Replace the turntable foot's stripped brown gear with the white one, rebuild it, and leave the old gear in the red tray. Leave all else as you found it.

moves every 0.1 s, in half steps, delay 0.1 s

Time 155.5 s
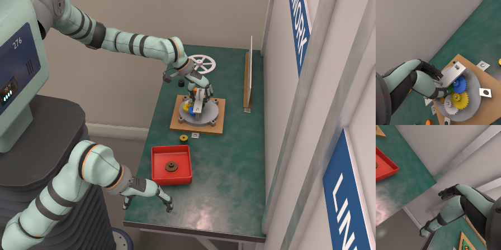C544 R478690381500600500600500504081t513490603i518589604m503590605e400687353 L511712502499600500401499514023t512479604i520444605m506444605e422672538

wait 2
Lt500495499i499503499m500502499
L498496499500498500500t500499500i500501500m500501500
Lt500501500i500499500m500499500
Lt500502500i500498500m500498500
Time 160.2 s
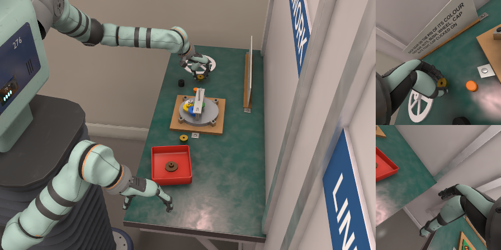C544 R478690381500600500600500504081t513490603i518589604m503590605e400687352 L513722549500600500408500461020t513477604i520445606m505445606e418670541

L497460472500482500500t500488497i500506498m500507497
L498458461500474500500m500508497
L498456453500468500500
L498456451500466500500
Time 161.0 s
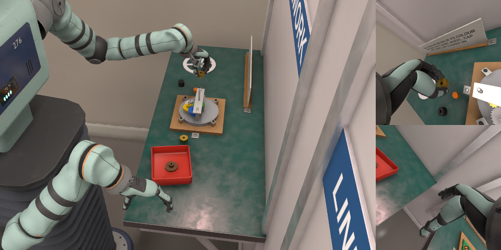C544 R478690381500600500600500504081t513490603i518589604m503590605e400687353 L513705532500600500432500427020t512478604i521445605m506446606e424679527

L497472449500466502500
L497480449500466502500
L498490451500468500500
L497500455500472500500
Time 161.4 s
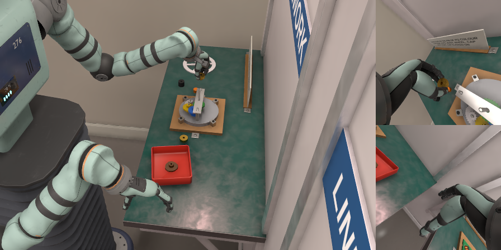C544 R478690381500600500600500503081t513490603i518589604m503590605e400687353 L513700521500600500453500412020t512478604i521445605m506446606e432684510

L498506468500480500500
L497510480500488502500
L498506490
L499502496
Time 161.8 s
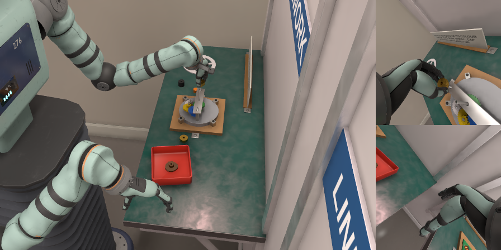C544 R478690381500600500600500504081t513490603i518589604m503590605e400687353 L512702515500600500466500406020t512478604i521445605m506446606e435686499

hold
hold
L498496500
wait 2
L496498501
L497498503
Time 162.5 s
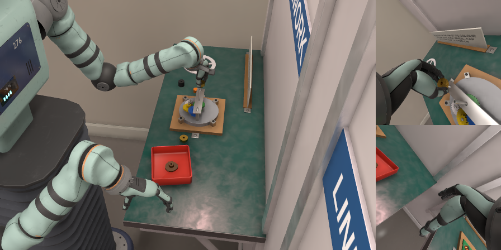C544 R478690381500600500600500504081t513490603i518589604m503590605e400687353 L512703515499600500465500406020t512478604i521445605m506446606e435686499

L499502502t502487497m500507498
L498506500
L498506500e497500511
L498506500
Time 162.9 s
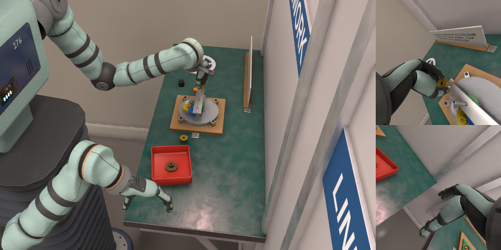C544 R478690381500600500600500504081t513490603i518589604m503590605e400687353 L512704515500600500465500406020t513478605i521445605m506446606e434686500

hold
hold
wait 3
L498502499
L498508499
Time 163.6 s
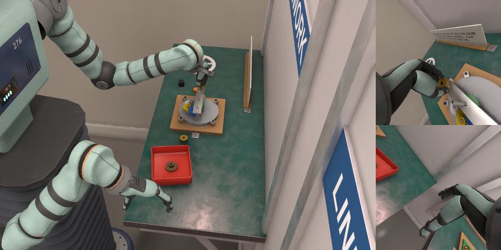C544 R478690381500600500600500504081t513490603i518589604m503590605e400687353 L512705515500600500465500406020t513478605i521445605m506446606e434686501

hold
L498498500
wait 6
L499496502
hold
L498496500
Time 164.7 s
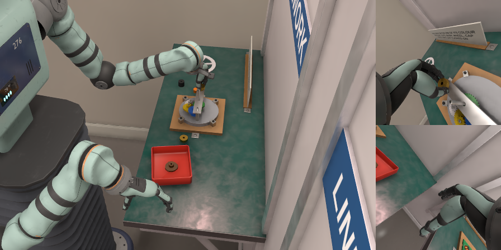C544 R478690380500600500600500504081t513490603i518589604m503590605e400687353 L512707515499600500465500406020t513478605i521446605m506446606e433686502

hold
L498496500500506498500
L498496500500542498500
L498496500502582500500e455480615
L496498501500600500500
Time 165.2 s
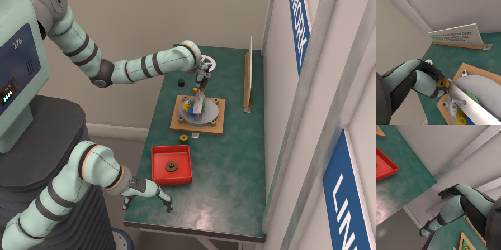C544 R478690380500600500600500504081t513490603i518589604m503590605e400687353 L512707515500600500453500412020t513478605i521446605m506446606e431686507

L496498499498596500500t500486496m499506497
L496496499500560500500
hold
L498496499498504500500t498488496i498507498
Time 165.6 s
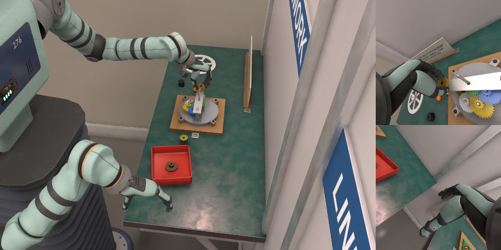C544 R478690381500600500600500503081t513490603i518589604m503590605e400687352 L512707516500600501410500456019t514477605i521445605m505446606e423678530

hold
Lt498492498i499505499m500505498
Lt499494499i499504499m500504499
Lt500498500i500501500m500501500
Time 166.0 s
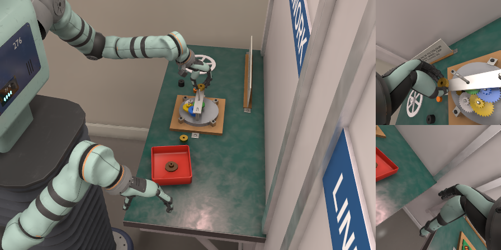C544 R478690381500600500600500504081t513490603i518589604m503590605e400687353 L512707515500600500409500458020t513477604i520445605m505446606e422677531

L498496500t501500500i500499500m500499500
L505498503t500501500i500499500m500499500
L512500507t500501500i500498500m500498500
L511500518t499501500i500497500m500497500
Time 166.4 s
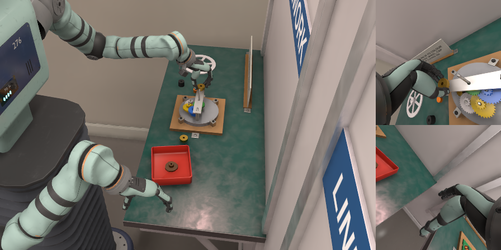C544 R478690381500600500600500504081t513490603i518589604m503590605e400687353 L513707516500600500409500458025t514482605i520444605m505445606e423677531

L511500526t499500499i500496500m500494500
L519500526
L527500518t500495499
L529498501t503494499i500499500m500499499
